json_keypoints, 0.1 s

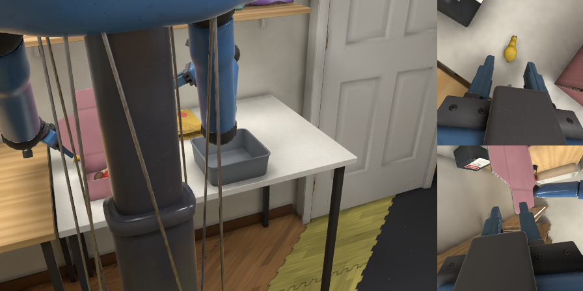R 508 -220 1075, 34 82 -45, -92 38 0, 29. L 647 142 837, 27 -51 -82, -88 -47 0, 48. Base. Camera -826 118 1584, 82 -31 -48, -37 -93 -3
{"right": {"points": [466.7, -318.6, 1129.0, 530.5, -229.1, 1074.8, 485.1, -210.3, 1074.8]}, "left": {"points": [613.9, 203.4, 935.4, 616.4, 126.6, 837.1, 676.6, 158.3, 837.4]}, "base": [0.0, 0.0, 0.000]}

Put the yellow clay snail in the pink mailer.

{"right": {"points": [466.7, -318.5, 1129.0, 530.5, -229.1, 1074.9, 485.1, -210.3, 1074.8]}, "left": {"points": [620.4, 193.4, 923.2, 621.3, 116.5, 825.0, 681.8, 147.7, 824.7]}, "base": [0.0, -0.2, 0.000]}
